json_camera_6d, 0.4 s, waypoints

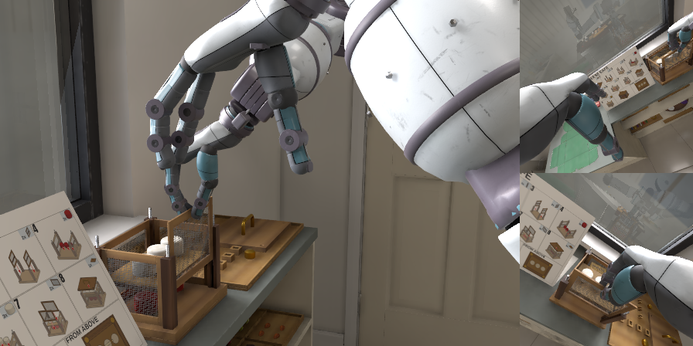R -125 65 1174, -5 97 24, -95 -12 28, 0, tips 21 48 153, 34 68 154, 9 67 154. L -27 -21 677, 0 98 22, 94 7 -32, 119, tips 21 14 152, 30 -130 154, 6 -130 154. Base. Camera 543, 0 -97 -23
{"right": {"position": [-0.125, 0.065, 1.174], "rotation": [-0.300, 0.210, -0.931, -0.953, -0.119, 0.280], "gripper": 0.000, "thumb": [0.021, 0.048, 0.153], "index": [0.034, 0.068, 0.154], "middle": [0.009, 0.067, 0.154]}, "left": {"position": [-0.027, -0.021, 0.677], "rotation": [0.329, -0.206, 0.921, 0.944, 0.074, -0.321], "gripper": 0.119, "thumb": [0.021, 0.014, 0.152], "index": [0.030, -0.130, 0.154], "middle": [0.006, -0.130, 0.154]}, "base": [0.000, 0.000, 0.000]}

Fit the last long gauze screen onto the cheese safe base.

{"right": {"position": [-0.125, 0.118, 1.186], "rotation": [-0.300, 0.209, -0.931, -0.953, -0.121, 0.280], "gripper": 0.000, "thumb": [0.022, 0.061, 0.149], "index": [0.032, 0.062, 0.153], "middle": [0.008, 0.059, 0.151]}, "left": {"position": [-0.026, -0.021, 0.678], "rotation": [0.329, -0.206, 0.921, 0.944, 0.075, -0.321], "gripper": 0.119, "thumb": [0.021, 0.014, 0.152], "index": [0.030, -0.130, 0.154], "middle": [0.006, -0.130, 0.154]}, "base": [0.000, 0.000, 0.000]}
